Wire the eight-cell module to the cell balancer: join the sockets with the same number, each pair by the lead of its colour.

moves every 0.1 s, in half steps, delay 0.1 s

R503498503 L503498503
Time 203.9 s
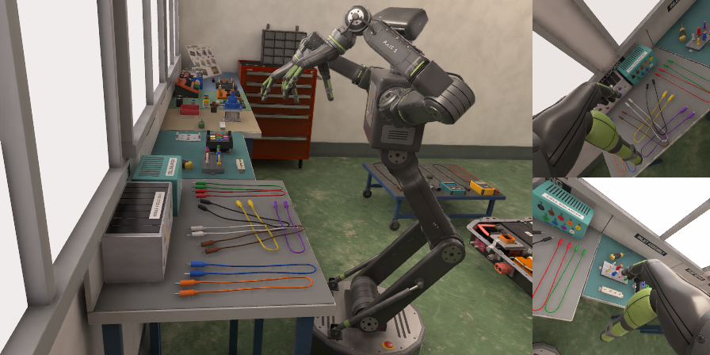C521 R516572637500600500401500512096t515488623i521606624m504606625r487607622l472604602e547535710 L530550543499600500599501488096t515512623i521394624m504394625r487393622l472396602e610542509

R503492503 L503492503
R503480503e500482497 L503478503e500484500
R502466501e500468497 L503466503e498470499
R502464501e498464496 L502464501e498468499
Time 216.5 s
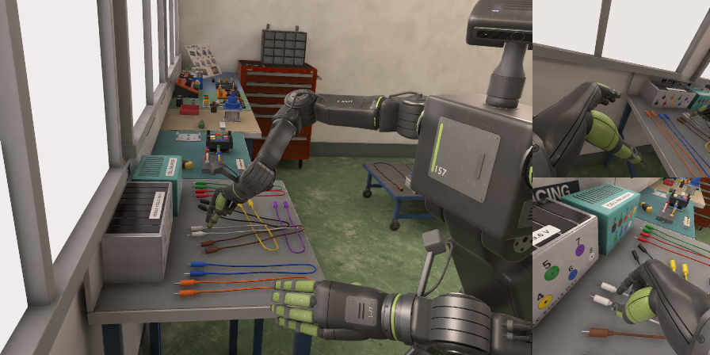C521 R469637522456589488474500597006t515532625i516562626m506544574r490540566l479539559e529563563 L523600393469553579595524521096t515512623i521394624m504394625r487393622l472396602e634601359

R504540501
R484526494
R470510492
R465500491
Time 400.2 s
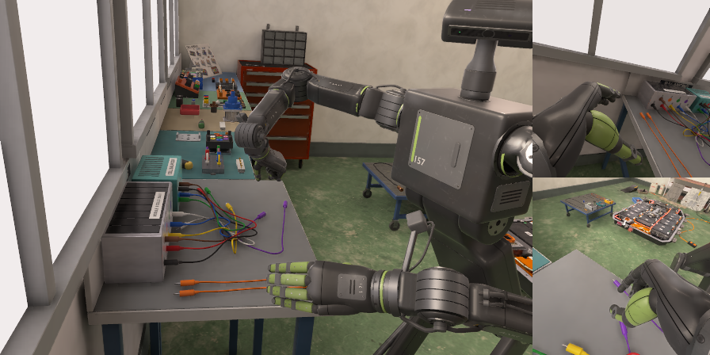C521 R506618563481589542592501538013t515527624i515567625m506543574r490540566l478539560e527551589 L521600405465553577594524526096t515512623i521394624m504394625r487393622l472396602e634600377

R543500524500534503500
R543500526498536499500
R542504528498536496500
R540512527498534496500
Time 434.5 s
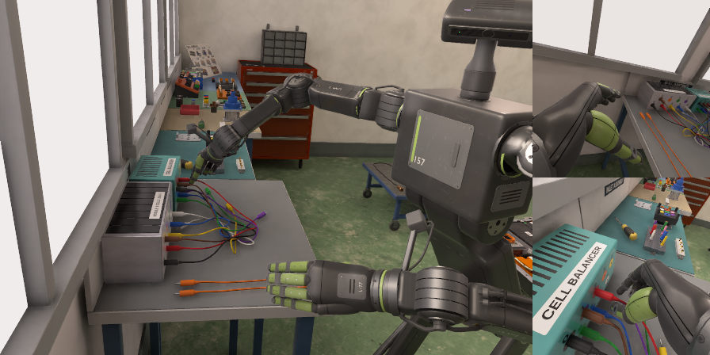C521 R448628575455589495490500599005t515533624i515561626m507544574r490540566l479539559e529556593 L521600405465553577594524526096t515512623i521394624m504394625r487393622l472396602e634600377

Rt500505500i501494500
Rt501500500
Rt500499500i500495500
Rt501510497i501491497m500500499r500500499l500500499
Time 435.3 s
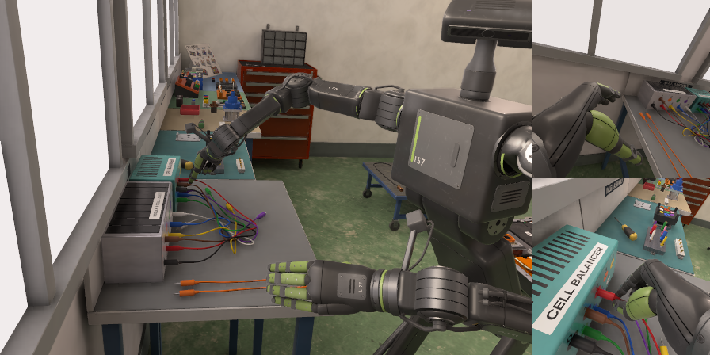C521 R447627575455589495490500600000t514538624i516554626m507544572r490540563l478539557e528556592 L521600405465553577594524526096t515512623i521394624m504394625r487393622l472396602e634600377

R491496492t505528487i506472485m500500497l501501498
R491496492t505528487m500500497r500500497l500500498
Rm500500497l500500498
Rm500500497r500501497l500500498
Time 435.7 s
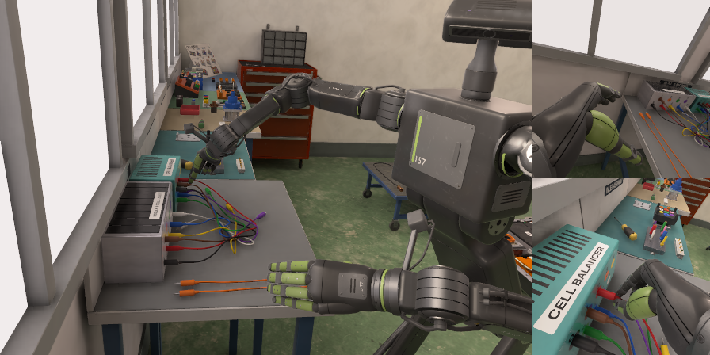C521 R447627574455589496491500600000t514539624i516554626m507544568r490540560l479541554e528556591 L521600406465553577594524526096t515512623i521394624m504394625r487393622l472396602e634600377

hold
Rm500500497l500501498
R492494493r499501498
R491494492
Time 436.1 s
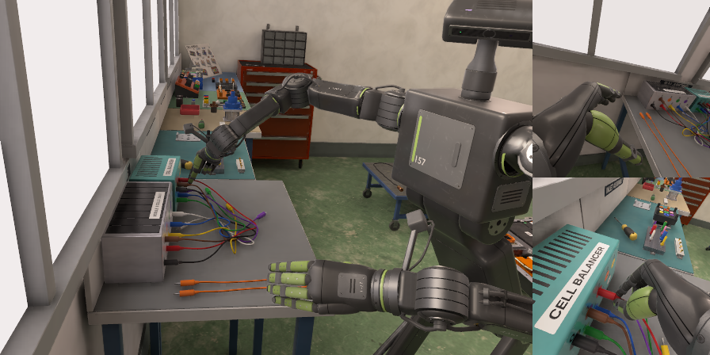C521 R447627574455589496491500600000t514539624i516555626m507544565r491541557l479541552e527556591 L521600405465553577594524526096t515512623i521394624m504394625r487393622l472396602e634600377

R489494491m500501498r499501499
hold
R487494491
hold
hold
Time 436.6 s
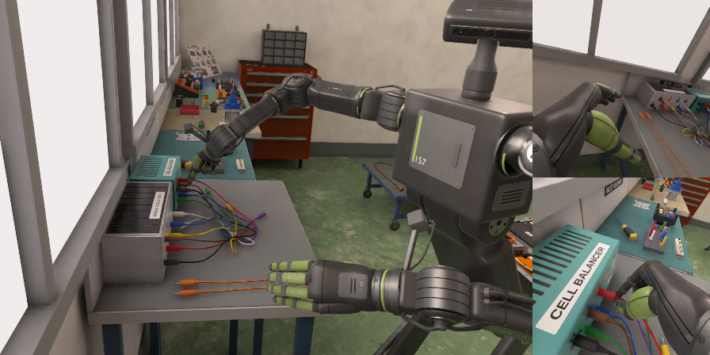C521 R446627574455589496491500600000t513540624i516555626m507545562r490542556l478542551e527556590 L521600406465553577594524526096t515512623i521394624m504394625r487393622l472396602e634600377

hold
R495496496t504525489i505474487m500500501r500501500
R506496500t503512495i502486494m500499505r500498502l500500503
R510482501500496500500t502497500i500502499m499499509r500499505l501498507
R514466496501492498500t501492501i499507500m499499506r500498509l500499505
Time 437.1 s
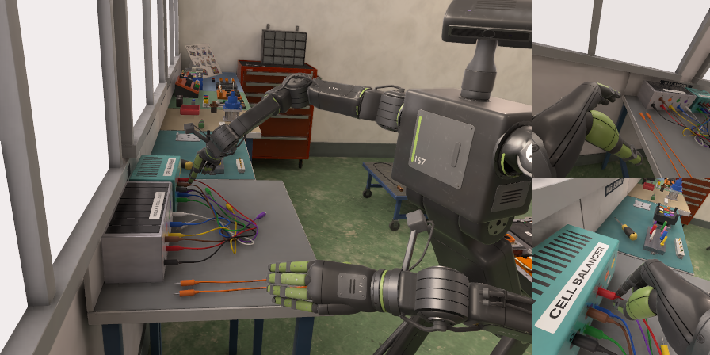C521 R447627574455589496490500600000t514539624i516556626m507544565r490541557l478541553e528556591 L521600405465553577594524526096t515512623i521394624m504394625r487393622l472396602e634600377

R519456472501484496500t500491501i499507500m500500503l500499503
R525460443501476493500t500494500m500500502l500500502
R522476419502470491500t500498500i500502500m500500502r500500502e489484485
R516492408503468490500m500500502
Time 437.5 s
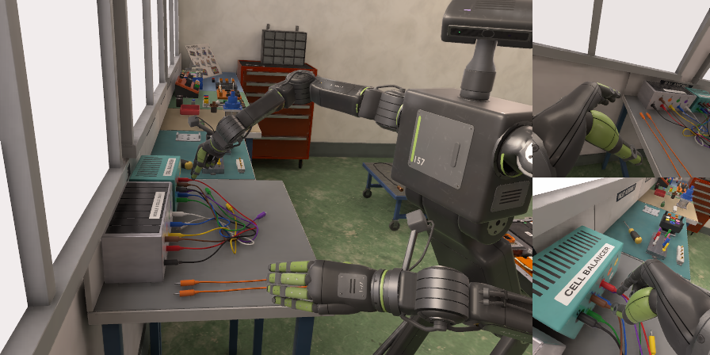C521 R451619566459591490477500597007t515531624i515562626m506544571r490540565l478540558e530554594 L521600405465553577594524526096t515512623i521394624m504394625r487393622l472396602e634600377

R514498404505468488500m500500502
R515502405505468488500m500500502l501499501
R513514417502472491500
R512528437501478493500
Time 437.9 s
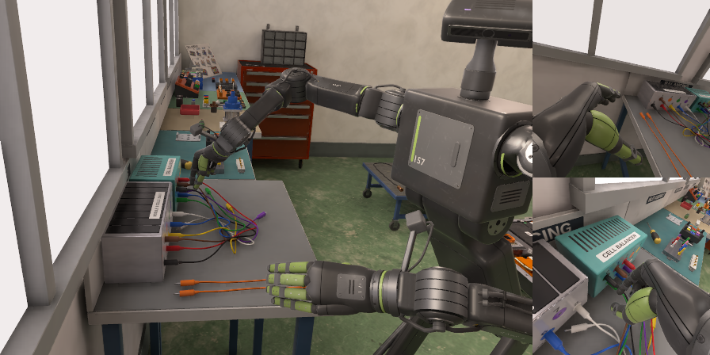C521 R454620545470594485454499589007t515531624i516562625m506544574r490540566l479539559e525551588 L520600405465553577594524526096t515512623i521394624m504394625r487393622l472396602e634600377

R507542464501486496500
R503548487
R503544500500498500500
R503534500500498500500e495506490
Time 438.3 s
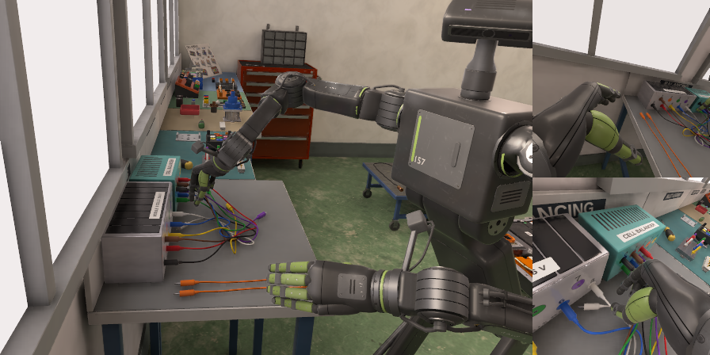C521 R455630538474595484447500585007t515531624i516562625m506544574r490540566l479539559e522554582 L521600405465553577594524526096t515512623i521394624m504394625r487393622l472396602e634600377

R502518501
hold
hold
hold
R497510497
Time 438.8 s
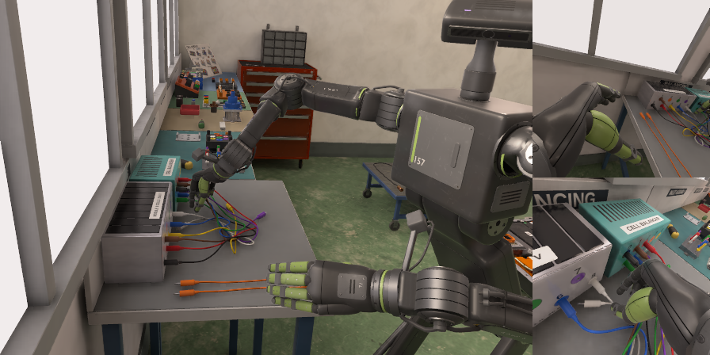C521 R455633538474595484446500584007t515531624i516562625m506544574r490540566l479539559e521555581 L521600405465553577594524526096t515512623i521394624m504394625r487393622l472396602e634600377

R491524492
R491534489
R492536491
R495534496
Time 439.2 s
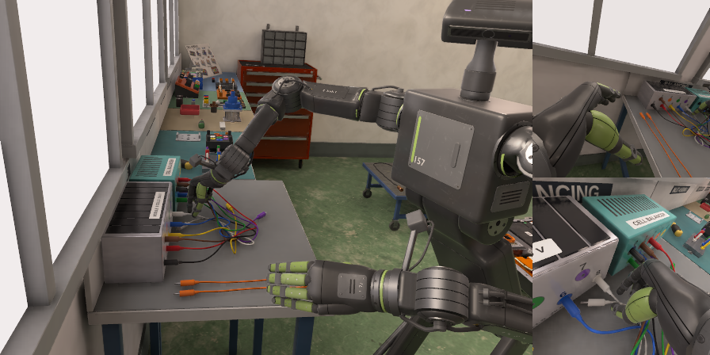C521 R453638537474595484446500584007t515531624i516562625m506544574r490540566l479539559e519557578 L521600405465553577594524526096t515512623i521394624m504394625r487393622l472396602e634600377

R498526499
R501514498
hold
hold
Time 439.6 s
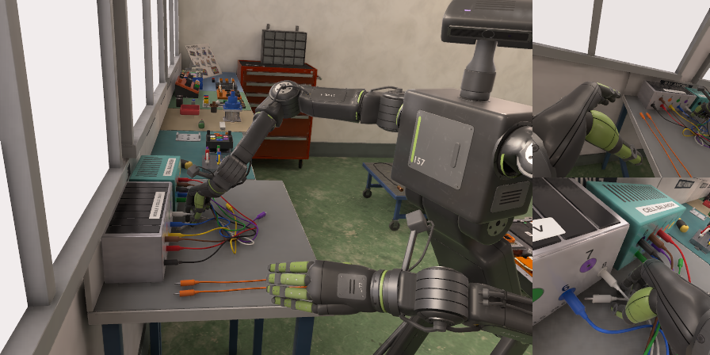C521 R452644536474595484446500584006t515532624i516562625m506544574r490540566l479539559e518560575 L521600405465553577594524526096t515512623i521394624m504394625r487393622l472396602e634600377

hold
R502500501t500505500i500495500
hold
R502502501t500505500i500495500
R500502503t501506500i501494500
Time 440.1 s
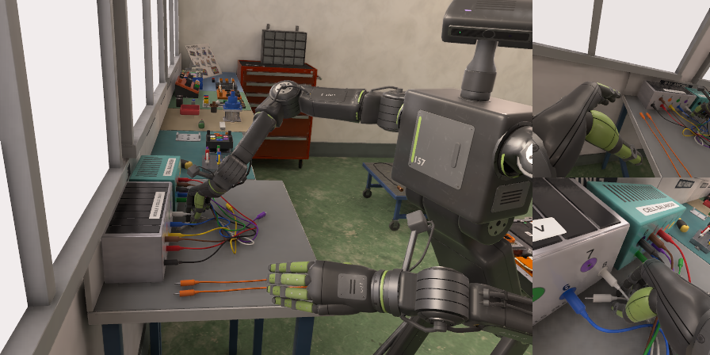C521 R452644536474595484446500584003t515533625i516559626m506544574r490540566l479539559e518560575 L521600405465553577594524526096t515512623i521394624m504394625r487393622l472396602e634600377

Rt501506500i501494500
Rt501507499i501494499
R499502504500500500500t500509499i501494498
R500502503t500505499i500496499
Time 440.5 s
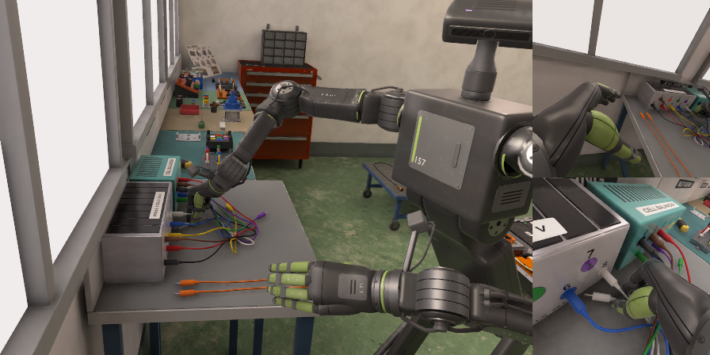C521 R452644536474595484446500584000t515537625i517553626m506544574r490540566l479539559e518560575 L521600405465553577594524526096t515512623i521394624m504394625r487393622l472396602e634600377

R506500502500506500500t501510497i501493498r500500499
R511498502500514500500t501512496i501491497m500500498r500500497l500500498
R518496497500524500500m500500497
R525496492500532500500m500500497r500500497l500500497
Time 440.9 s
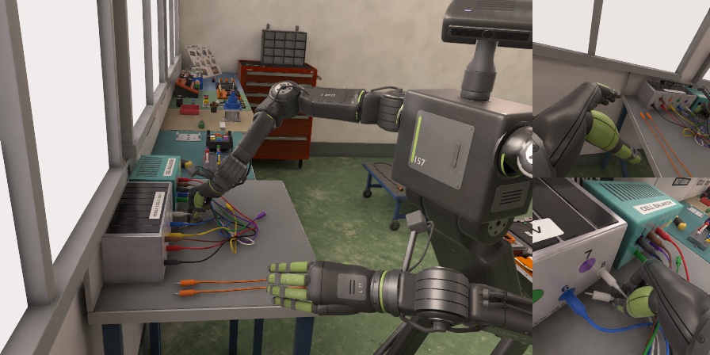C521 R453644536474595485450500587000t515539625i516553626m506544574r490540565l479539559e518560574 L521600405465553577594524526096t515512623i521394624m504394625r487393622l472396602e634600377

R526496488500536500500m500500497r500500497
R525496487500538500500m500500497r500500497l501501498
R523496485500538500500m500500497r500500497l501501498
R523498485500536500500m500500497r500501498l501501498
